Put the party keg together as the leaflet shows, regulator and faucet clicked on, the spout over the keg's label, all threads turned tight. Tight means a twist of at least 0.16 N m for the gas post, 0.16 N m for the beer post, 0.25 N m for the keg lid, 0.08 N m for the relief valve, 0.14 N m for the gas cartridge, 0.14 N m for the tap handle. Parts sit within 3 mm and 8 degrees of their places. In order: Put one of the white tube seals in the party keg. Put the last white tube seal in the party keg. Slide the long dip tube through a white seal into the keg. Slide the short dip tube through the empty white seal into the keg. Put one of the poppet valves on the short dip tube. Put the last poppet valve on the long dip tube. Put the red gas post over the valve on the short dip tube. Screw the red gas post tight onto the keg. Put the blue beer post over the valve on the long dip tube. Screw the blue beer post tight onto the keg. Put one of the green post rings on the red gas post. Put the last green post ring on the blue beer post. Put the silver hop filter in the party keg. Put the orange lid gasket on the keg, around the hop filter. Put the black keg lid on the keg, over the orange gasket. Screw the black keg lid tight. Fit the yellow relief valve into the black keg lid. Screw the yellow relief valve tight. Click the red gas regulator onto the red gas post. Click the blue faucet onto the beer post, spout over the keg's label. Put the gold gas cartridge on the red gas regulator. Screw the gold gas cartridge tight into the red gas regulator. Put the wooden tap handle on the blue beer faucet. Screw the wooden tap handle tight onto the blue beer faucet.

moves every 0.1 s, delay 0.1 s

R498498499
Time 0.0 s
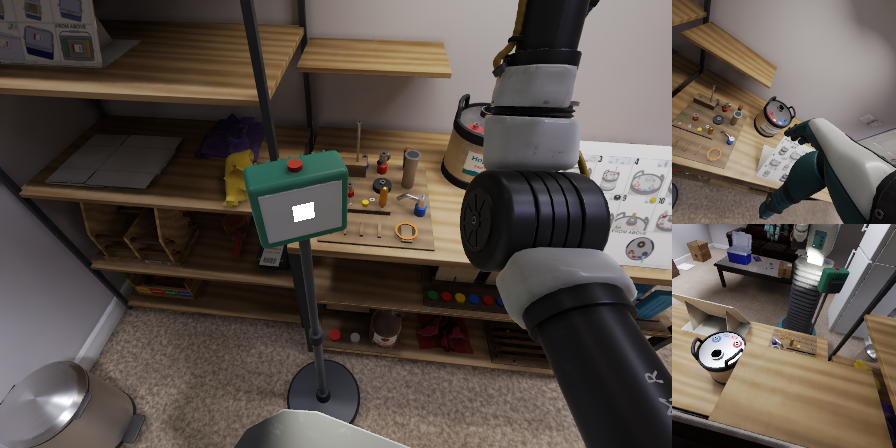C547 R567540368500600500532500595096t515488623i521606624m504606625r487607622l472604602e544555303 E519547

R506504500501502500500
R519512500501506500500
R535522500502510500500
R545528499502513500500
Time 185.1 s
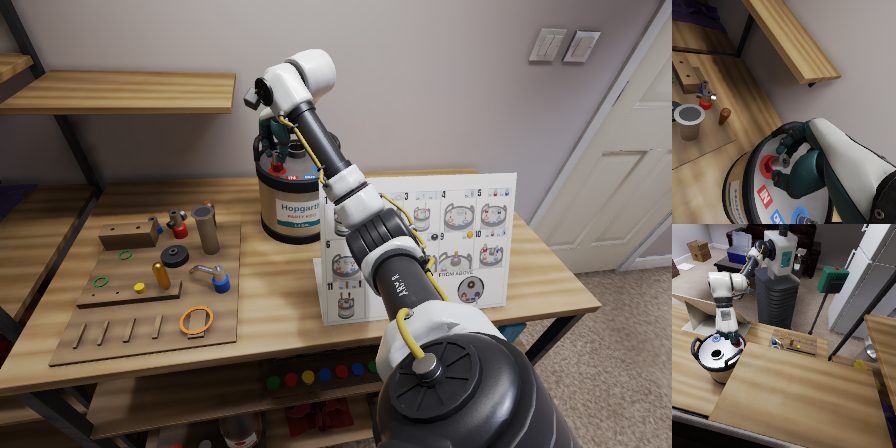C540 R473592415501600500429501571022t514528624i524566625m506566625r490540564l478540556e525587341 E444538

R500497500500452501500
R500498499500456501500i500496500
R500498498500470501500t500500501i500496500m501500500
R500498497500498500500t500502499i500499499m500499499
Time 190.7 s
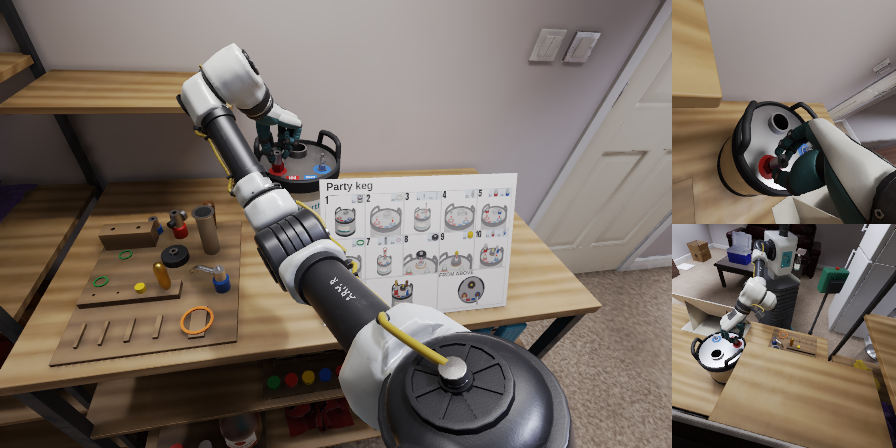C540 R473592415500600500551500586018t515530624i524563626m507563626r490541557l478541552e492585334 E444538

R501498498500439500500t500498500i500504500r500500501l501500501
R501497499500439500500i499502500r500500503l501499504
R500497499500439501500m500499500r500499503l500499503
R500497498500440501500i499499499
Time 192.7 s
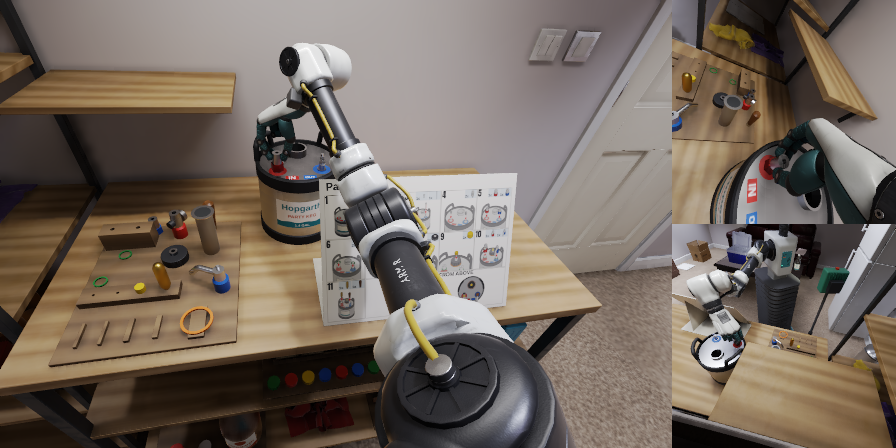C541 R473592415501600500408500539014t514532624i524561625m506562625r491540559l479539554e523580344 E444538

R499498497500554501500i499497499m500496499
R499498498500558501500t502506498i499496499r500501499l500501499
R499498498500560500500t502508498m499494498r500501498l500501499
R499498498500560500500l500501498
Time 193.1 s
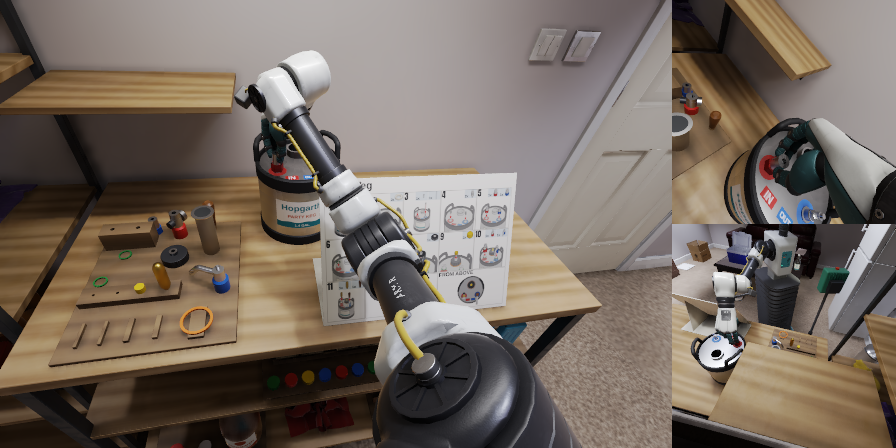C540 R473592415500600500456500590014t514533624i524561625m507562625r490541558l478540553e523589340 E444538

R499498498500562500500m500495498
R500498498500562499500m500496498r500501499l500501499
R500498498499560499500
R500498498499555499500
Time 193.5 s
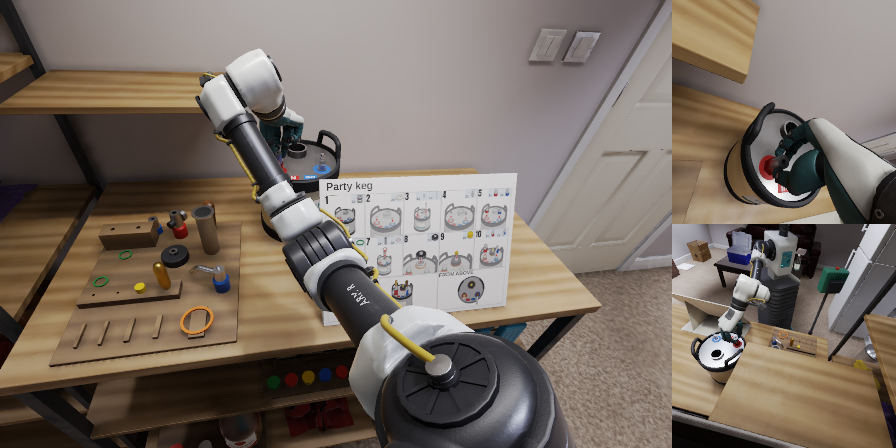C540 R473592416499600500535500594014t514532624i524561625m506561625r490542556l478542551e501591335 E444538

R500498498500549499500
R500498497500537499500
R500498497500520499500
Rt502507498r500501499
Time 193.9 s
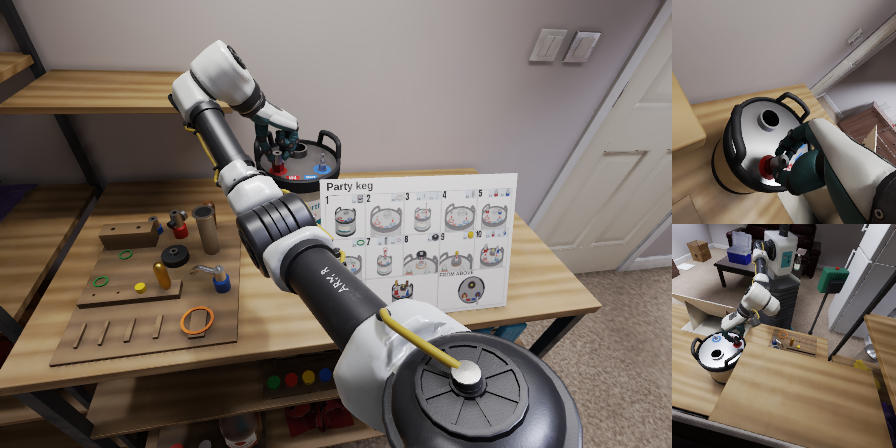C541 R473592415500600500581500559014t515533624i524561625m506561625r490542556l478542551e486577334 E444538

Rt502505498i499497499m500497499r500501500
Rt502505499
R500498498500497500500t501504499i500498499m500498499
R500498498500483500500t500501500i500499500m500499500
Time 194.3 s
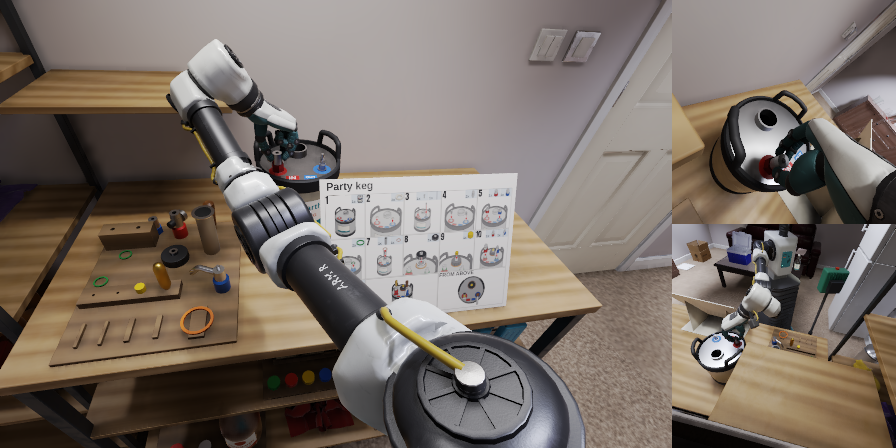C541 R473592415500600500582500557014t515533624i523562625m506562625r490543556l478542551e485575334 E444538

R501498498500468501500t499499500i500501500m500501500
R501498498500455501500t499497500i500503500m500503500
R501497499500450500500t499497500
R501497499500447500500
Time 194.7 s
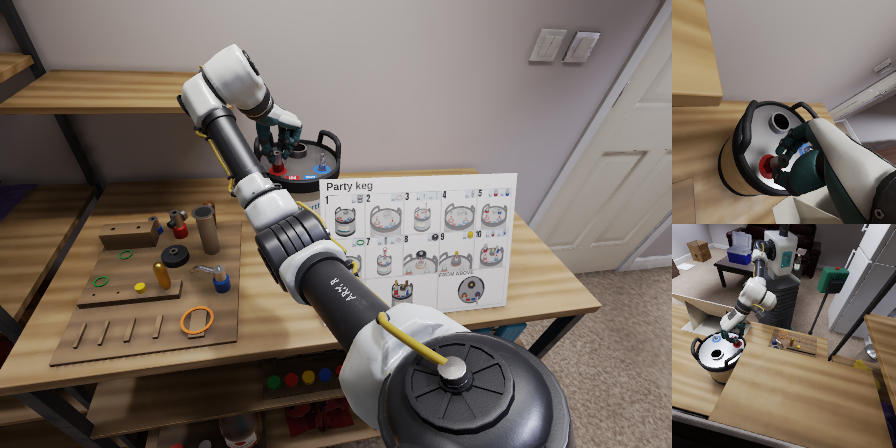C540 R473592415500600500551500586018t515531624i524564625m506564625r490543556l478542551e492585334 E444538

R501497499500446500500t500498500r500499502l500499501
R501498498500445500500m500501500l501498505
R501498498500446501500r500498506l500499503
R501497498499446501500r500499504l501498504
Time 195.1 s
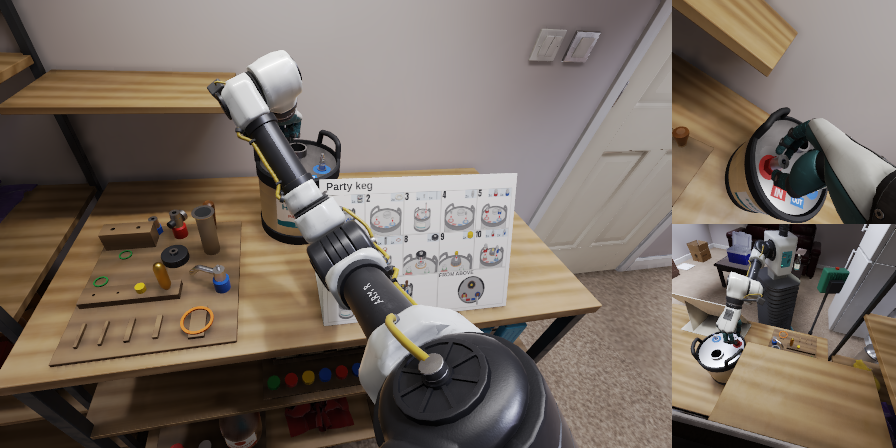C540 R473592415501600500482500598022t515529624i524565625m506565625r490542558l478540554e510592337 E444538

R501497499499446501500l501498503
R500497499499446501500r500500502l501498503
R501498500500447501500m500499500r500499504l500500504
R501497500500450501500t500504500i500496500m500496500
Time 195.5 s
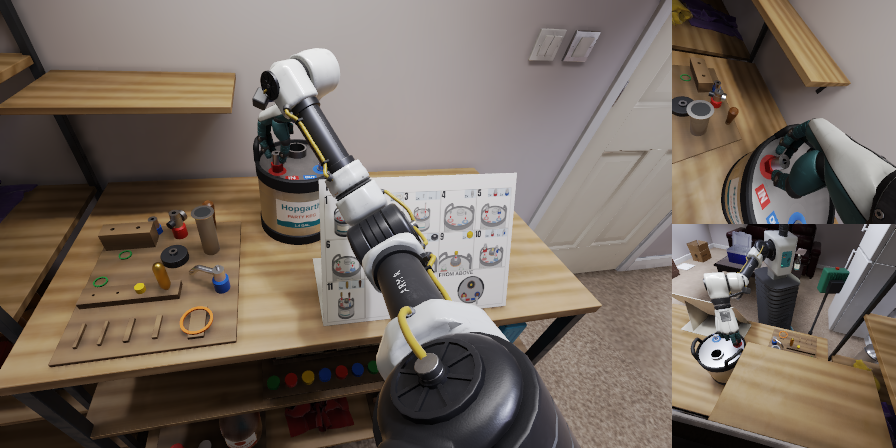C540 R473592415502600499422502563022t515528624i524565625m506566625r490541563l479538557e525586342 E444538

R501498500500455501500
R500498499500460501500t500504500i500496500m500495500
R500498497500472501500t500501500i499500500
R500497497500486500500t500503499i499499499m500499499l500500499
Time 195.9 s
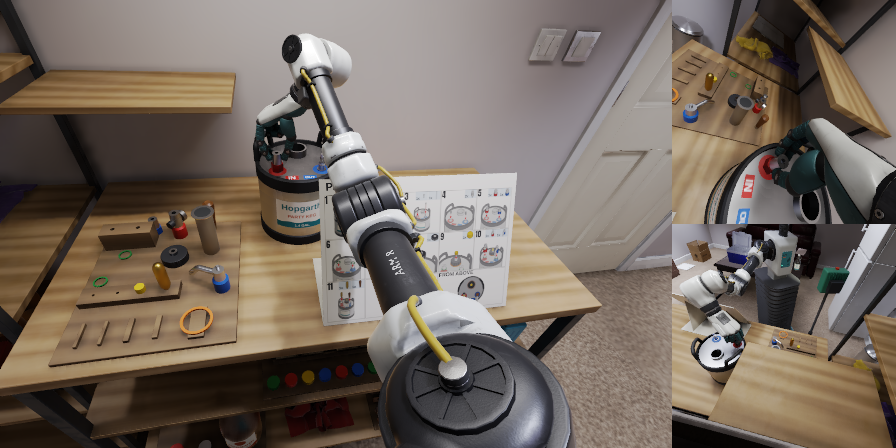C541 R473592416500600500400500510016t515531624i524562625m506561625r490540566l478539560e518575345 E444538

Rt501507498i499497499m500499499r500500498l501500497
Rt501505499i500498500m500500499r500500497
Ri500498500m500499500
R501498498500505500500t500506498i500497499m500498499r500500497l500500497
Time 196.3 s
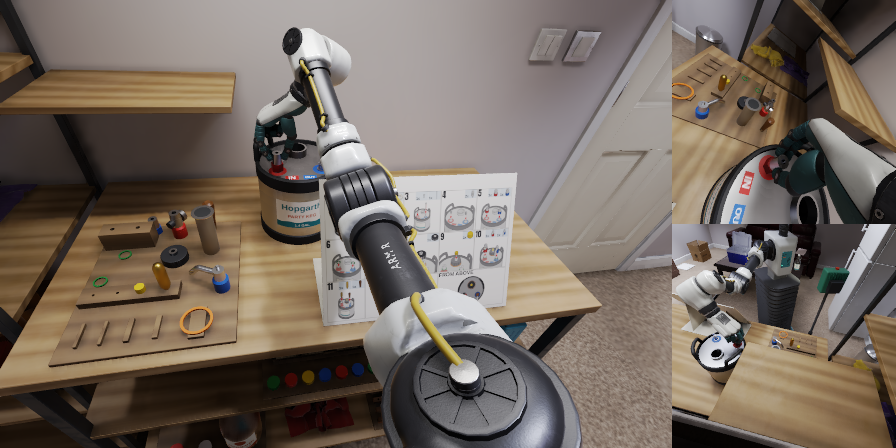C541 R473592416501600499400501503015t515531624i523562625m506562625r490540563l479539557e514571346 E444538

R501498498500517500500r500500497
R501498497500530500500
R501498497501538500500t501507498i499497499m500497499r500501498l500501498
R500498497501543500500r499501498
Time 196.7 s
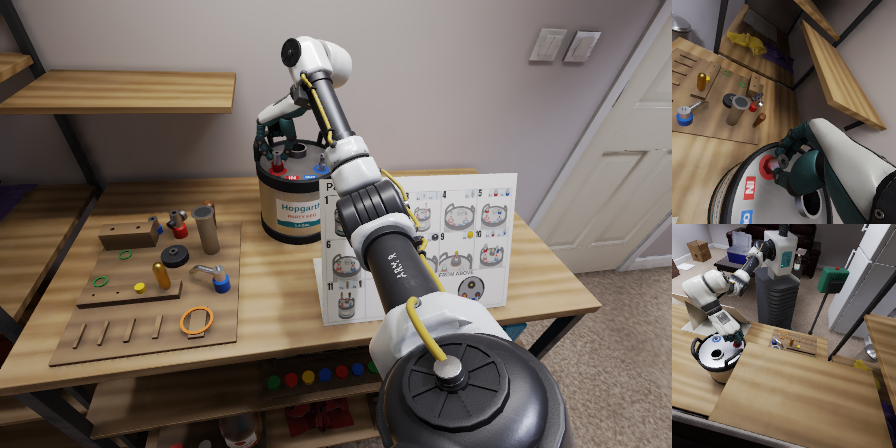C541 R473592415501600499404501528015t514532624i524562625m506561625r491540560l479539555e520577345 E444538

R500498498500549500500i499496499m500496499
R499498498500555501500t503507499r500501498l500501498
R499498498500560501500t503508498i499495499m500495498r500501498
R499498498500562501500t503509498
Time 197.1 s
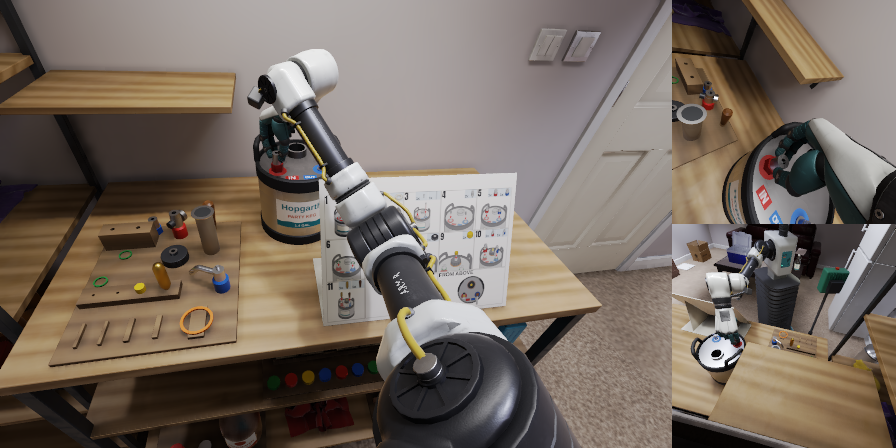C541 R473592416500600500441500581014t514532624i524561625m506561625r490541558l478541553e525587341 E444538

R499498498500564500500r500501498l500501499
R499499498499564499500
R499498498499563499500
R500498498499559499500
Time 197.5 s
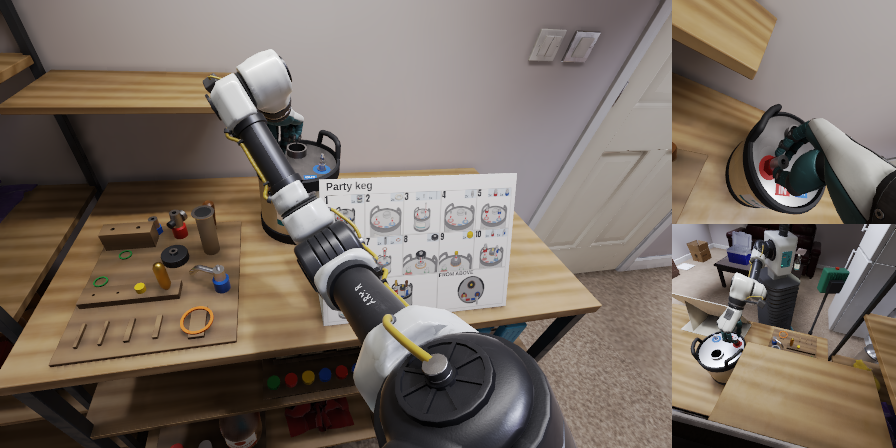C540 R473592416498600499521501598014t514532624i523561625m506561625r490542556l478542551e506591337 E444538

R500498498500554499500
R500498498500548499500
R499498498500532499500t507510498r499501500
hold
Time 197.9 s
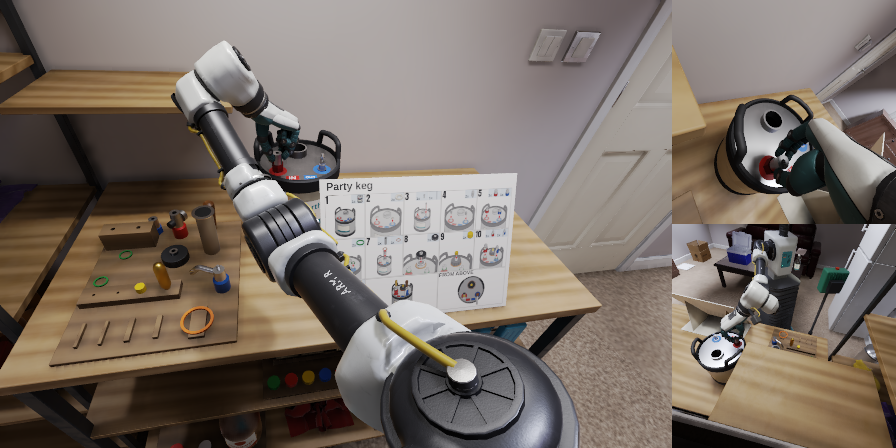C540 R473592416499600500578501563014t512532624i523560625m506561625r490542556l478542551e488580334 E444538

R500498497500504500500
hold
hold
hold
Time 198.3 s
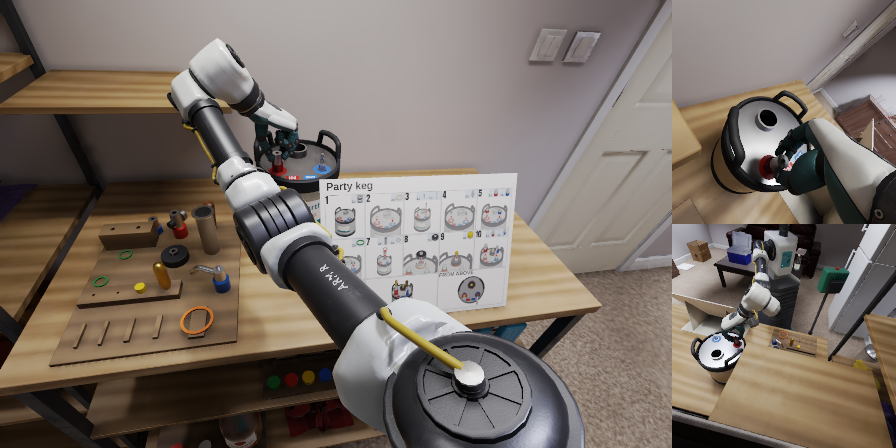C540 R473592415499600500582501557013t513533624i524561625m506561625r490543556l478542551e485576334 E444538

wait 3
Rt507509497
R501498498500494500500t504505499i499497499m500497499
R501498498500479500500t501501500i500499500m500499500
R501498498501465500500t499498500i500502500m500502500
R501498498501455500500t499496500i500504500m500504500
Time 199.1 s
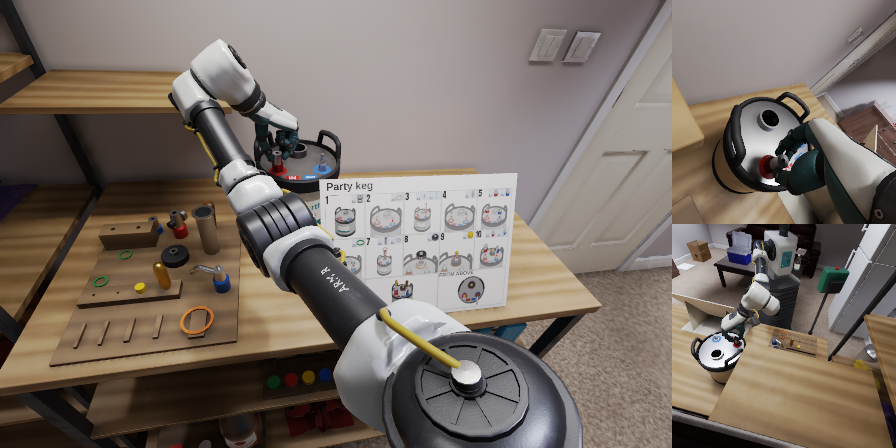C540 R473592415499600500576501565014t514532624i524562625m506562625r490543556l478542551e487579334 E444538

R501498498501449500500t499492500i500508500m500508500r500499501l500499501
R501498499500446500500t500492500i500507500m500508500r500500503l500500503
R501498499500445500500t501495500m500505500r500499504l501498505
R501497499500445500500l501499503
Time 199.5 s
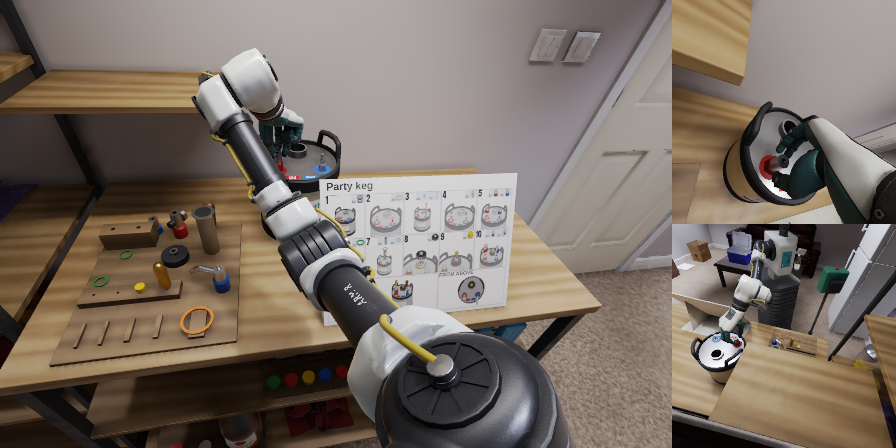C540 R473592415499600500513500599030t514524624i524570626m506570625r490542558l478541553e507592337 E444538

R501497498501445501500r501497504l501498504
R501497498500446501500r500498504l501499504
R501498499500447501500
R501501499500462501500r500500502
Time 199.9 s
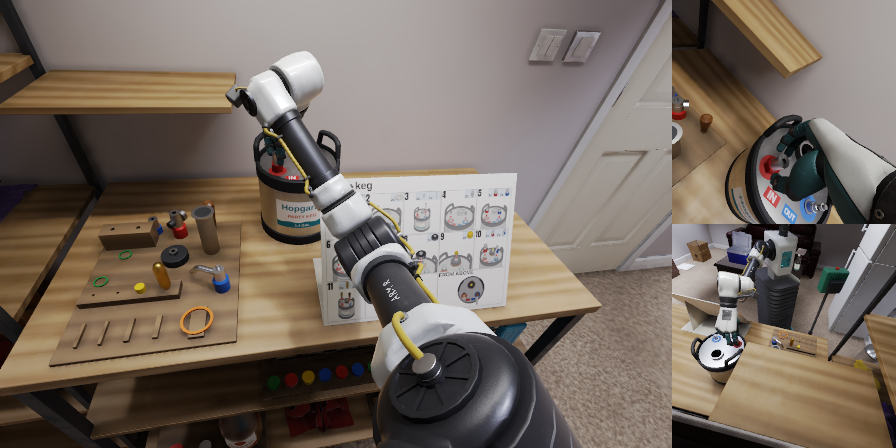C540 R473592415500600500451500587032t514524624i524571626m506571625r490540563l479539557e523589340 E444538

R500506500500481501500r500500502l500500501
R500510499
R500510499t501500500
R501507499
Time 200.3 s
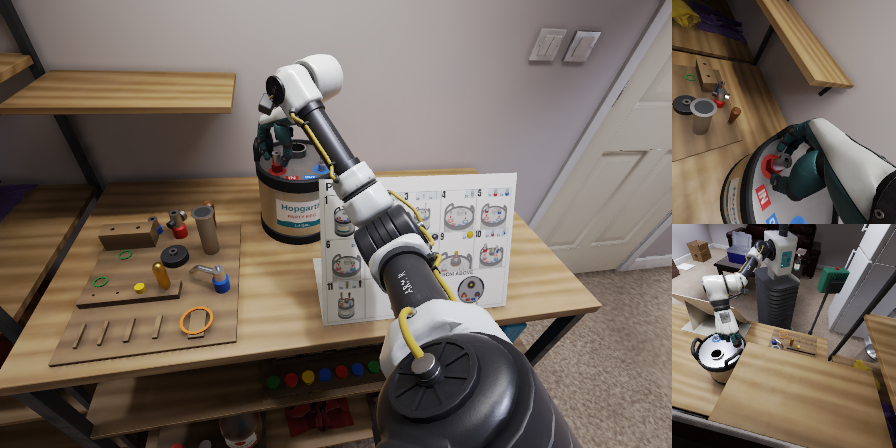C541 R473595415500600500425500566032t514524624i524571626m506571625r490540565l479539560e528586342 E444538

hold
R501499499
hold
hold
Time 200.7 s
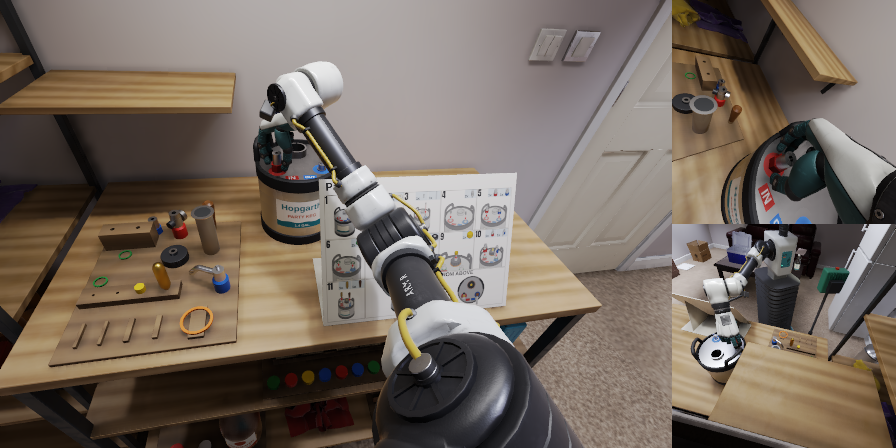C540 R473597416499600500425500566032t515523624i524571626m506571625r490540566l479539560e530587341 E444538

hold
hold
R501498499
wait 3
Rt500505500i500494500m500496500
R500498498
Ri500494500m500496500
Rt500504500i500499500m500495500
R500498498t500501500
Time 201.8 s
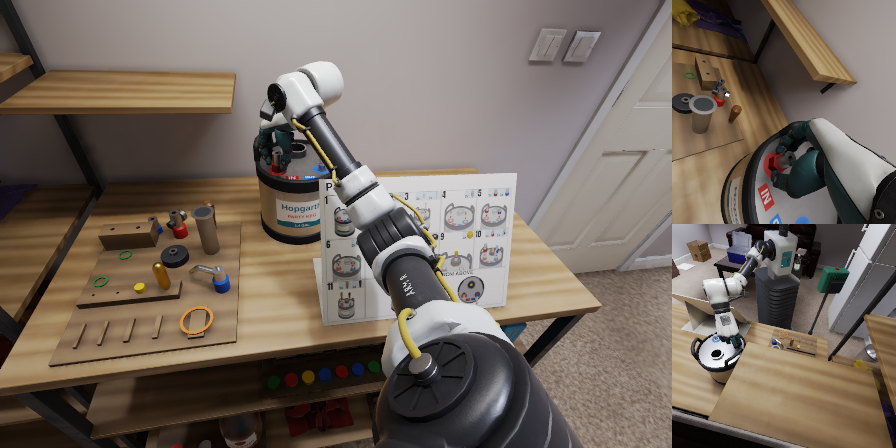C541 R473597416499600500425500566024t515528624i524566626m506567625r490540566l479539560e530587341 E444538

Rt500505499i499496499m500499500
Rt501510497i499492498m500497498r500501498l501500498
Rt501513496i499491497m500496497r500500497
R500498498500503500500t501514496m499494498l501500497
R500498498500510500500r500500497l501500497
